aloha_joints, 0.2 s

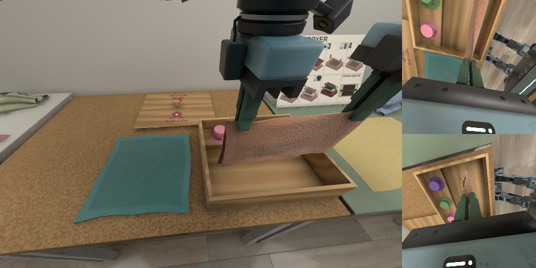R joints 148 56 -78 110 117 -114 -33, 419 -280 231, 0 0 -100, -100 -9 0, 5. L joints 157 2 -89 86 -54 94 2, 394 -70 230, -1 -1 -100, -99 -10 1, 4. Torso joints 331. Base. Head 0 45. Camera 220 1 374, 71 0 -71, 0 -100 0
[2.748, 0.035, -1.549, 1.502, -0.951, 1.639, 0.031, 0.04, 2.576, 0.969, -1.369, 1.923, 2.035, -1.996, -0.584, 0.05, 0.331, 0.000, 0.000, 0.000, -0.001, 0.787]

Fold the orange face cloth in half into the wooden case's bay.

[2.748, 0.035, -1.549, 1.503, -0.951, 1.642, 0.027, 0.00, 2.576, 0.969, -1.369, 1.922, 2.034, -1.998, -0.585, 0.04, 0.331, 0.000, 0.000, 0.000, -0.002, 0.787]
